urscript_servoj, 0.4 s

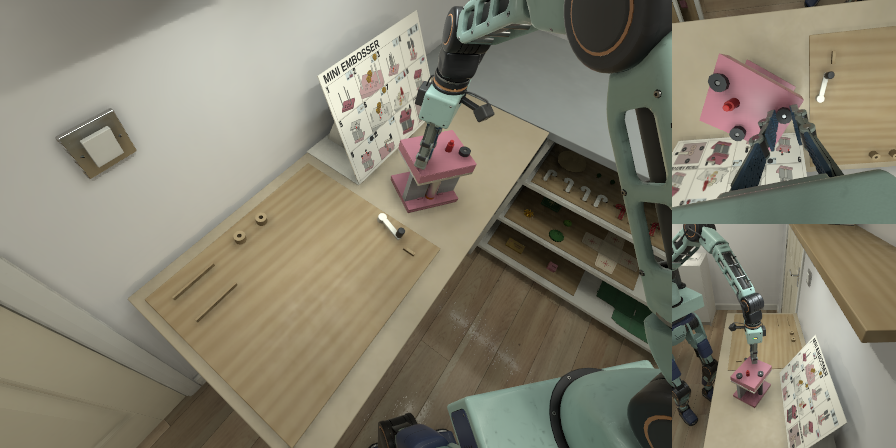R joints -19 45 -24 87 21 53 118, 591 31 173, 0 0 -100, -77 63 0, 24. Torso joints 431. Base. Camera 68 356 743, 54 -14 -83, -18 -98 4
servoj([-0.3353, 0.7845, -0.4184, 1.5122, 0.3662, 0.9218, 2.0610])
rq_move(211)
set_torso([0.431])
set_base([0.000, 0.000, 0.0000])

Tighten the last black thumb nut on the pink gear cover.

servoj([-0.3636, 0.7919, -0.4601, 1.5130, 0.4046, 0.9276, 2.2250])
rq_move(183)
set_base([0.000, 0.000, 0.0001])
